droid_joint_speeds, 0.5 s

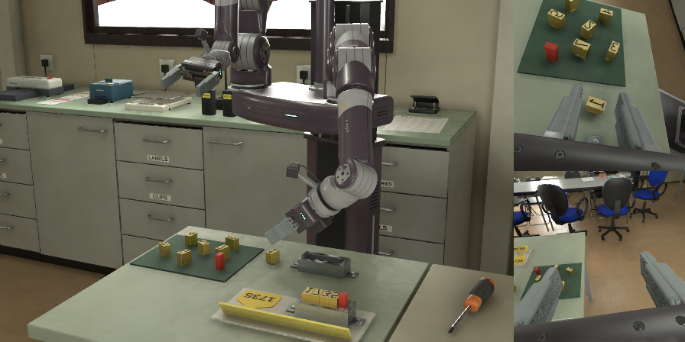R joints -19 -13 42 145 1 -67 172, 391 -77 325, 91 30 -29, 35 -93 12, 94. L joints 41 70 21 48 -135 -76 -138, 482 358 72, 17 -76 -63, -96 -29 8, 41. Torso joints 741. Base. Camera 1439 1326 578, -66 -71 -26, -73 68 -1

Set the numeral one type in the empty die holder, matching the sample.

[0.00, 0.00, 0.00, 0.00, 0.00, 0.00, 0.00, 0.00, 0.01, 0.30, -0.18, -0.29, -0.06, -0.31, -0.19, 0.56, 0.000, 0.000, 0.000, 0.000]
